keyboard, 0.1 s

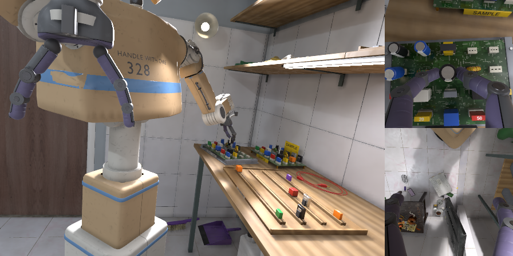R -159 64 336, 0 100 0, 98 0 18, 126, tips 0 -74 146, 0 74 147. L 267 299 1356, 47 86 20, 40 0 -92, 18, tips 0 17 145, 0 -18 146. Base. Camera 1204, 2 19 98, 99 -11 0

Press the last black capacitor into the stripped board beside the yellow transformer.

L> f11 w1 x15
